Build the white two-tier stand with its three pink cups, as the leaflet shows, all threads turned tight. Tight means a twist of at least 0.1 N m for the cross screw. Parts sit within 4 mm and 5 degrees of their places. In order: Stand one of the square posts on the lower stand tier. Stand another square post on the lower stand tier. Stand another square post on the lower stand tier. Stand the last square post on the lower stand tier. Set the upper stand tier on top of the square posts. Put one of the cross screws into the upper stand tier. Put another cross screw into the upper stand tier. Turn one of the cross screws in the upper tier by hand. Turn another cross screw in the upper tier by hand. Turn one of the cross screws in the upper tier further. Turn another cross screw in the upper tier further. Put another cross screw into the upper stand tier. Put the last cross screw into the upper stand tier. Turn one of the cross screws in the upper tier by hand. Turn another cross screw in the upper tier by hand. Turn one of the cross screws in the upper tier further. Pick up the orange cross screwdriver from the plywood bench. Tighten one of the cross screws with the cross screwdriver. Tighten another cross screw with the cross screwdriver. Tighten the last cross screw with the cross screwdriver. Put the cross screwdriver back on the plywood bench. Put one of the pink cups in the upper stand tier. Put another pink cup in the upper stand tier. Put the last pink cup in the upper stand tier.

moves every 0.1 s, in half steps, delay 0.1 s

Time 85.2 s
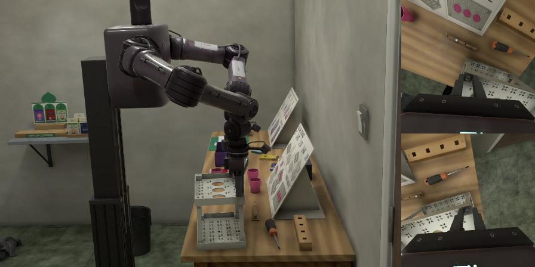C513 R524646664500600500479500402021e486547608 L524646723500600500525500403020e529550791

R499498501500382500500 L499498501500384500500e499506499
R499498501499382499500 L497500503500384500500e502494493
R499498501499382499500 L499498501500382500500e500500497
R499498501500382500500 L499498501500382500500e500500497
R497498503500382500500 L497500503500382500500e502496496
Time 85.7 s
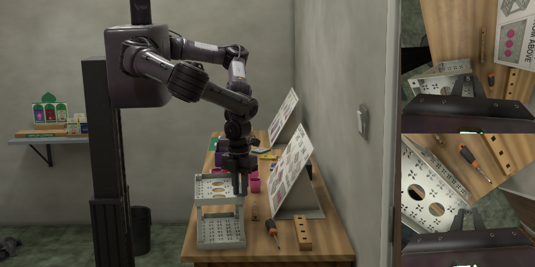C513 R524646664501600500586499448021e488544608 L524646723500600500600500491020e529550791

R499498501500382500500 L499498501500382500500e502496496
R499500501500394500500 L497498503500394500500
R499498501500438500500 L499498501500438500500
R497498503500480500500 L497500503500480500500
hold
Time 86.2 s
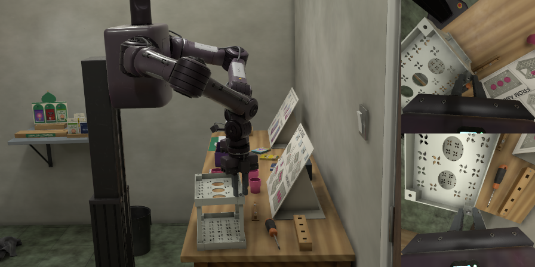C513 R524646664500600501592499539021e489542609 L524646723500600500566500575020e529551791

hold
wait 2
R500498503
hold
hold
R498498504500494500500 L499498501500494500500
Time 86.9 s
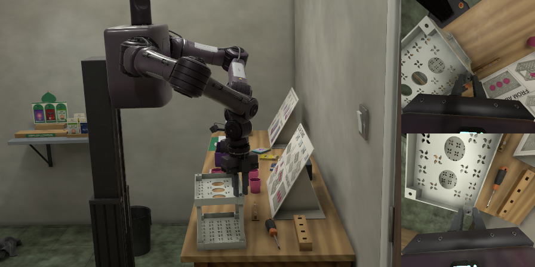C513 R524646664500600501592499539021e489542609 L524646723500600500565500576020e529551791

R498498504499470499500e512490508 L499498501499470499500e499502501
R497498503497450500479 L497498503499450499479
R497498503499462501500 L498498504500462500500
hold
hold
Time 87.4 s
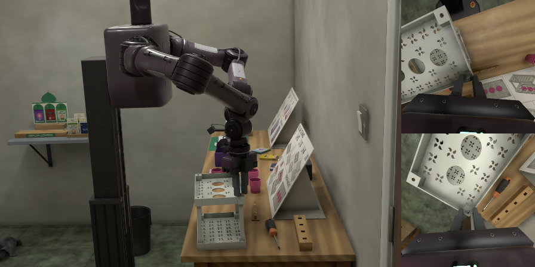C513 R524646665500600500578500562019e491540610 L524646723500600500543500590020e528552792

hold
hold
R497498503500508500500 L497498503500508500500
R497498503500548500500 L497498503500548500500
R499498501499592499500 L499498501500592500500e507476493
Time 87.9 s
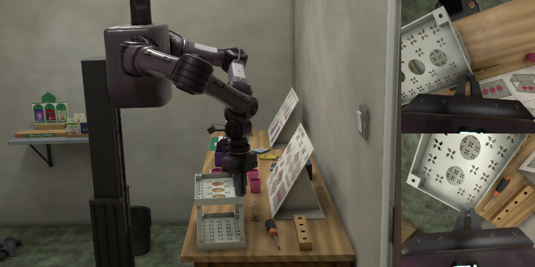C513 R524646665500600500583500556010e491540610 L524646723500600500549500587009e528552792

R499498501499610499500 L499498501500610500500
R499498501500614500500 L497498503500614500500e509464489
R499498501500614500500 L497498503500614500500
R497498503500614500500 L499498501500614500500
R497498503499614499500e497510500 L497498503500614500500e506466486
